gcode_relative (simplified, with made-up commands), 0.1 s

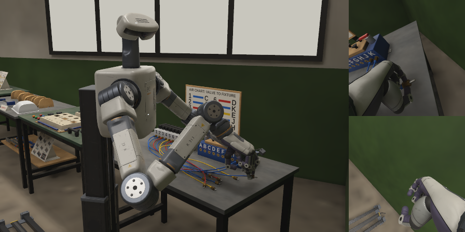R 499 -256 317, 0 0 -100, 100 0 0, 16, tips 17 25 106, 17 69 108, 6 44 74, -10 41 66, -22 40 60. L 566 333 38, 12 -8 -99, -27 -96 4, 1, tips 17 -35 106, 19 -57 106, 7 -44 63, -10 -41 57, -22 -41 52. Base. Camera 479 -1259 728, -19 96 -22, 98 20 0

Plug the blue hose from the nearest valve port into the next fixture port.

T1 G91 G1 X0.0 Y0.0 Z0.0 A0.0 B0.0 C0.0 S16.1
T2 G91 G1 X-9.6 Y12.3 Z4.1 A-2.0 B-0.2 C5.1 S0.0
